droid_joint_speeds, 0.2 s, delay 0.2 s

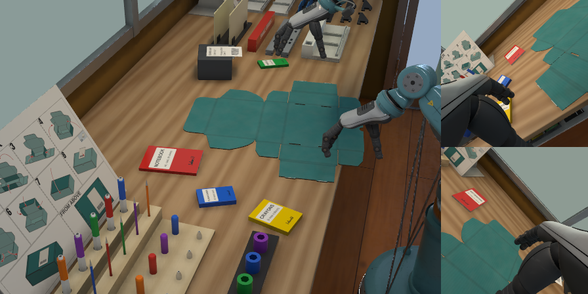R joints 88 12 -77 100 47 -98 80, 502 9 225, 0 0 -100, 100 0 0, 96, tips 15 -12 123, 21 106 124, 4 106 125. L joints -4 46 12 144 39 -91 29, 361 325 135, 0 0 -100, -100 0 0, 96, tips 15 12 123, 21 -106 124, 4 -101 125. Torso joints 349. Base. Camera 471 1474 879, 14 -82 -55, -99 -17 1

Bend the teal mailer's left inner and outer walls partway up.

[0.00, 0.00, 0.00, 0.00, 0.00, 0.00, 0.00, 0.00, 0.000, 0.000, 0.000, 0.000, 0.000, 0.000, 0.000, 0.000, 0.000, 0.00, 0.00, 0.00, 0.00, 0.00, 0.00, 0.00, 0.25, 0.000, 0.000, 0.000, 0.000, 0.000, 0.000, 0.004, 0.022, -0.067, 0.000, 0.000, 0.000, 0.00]
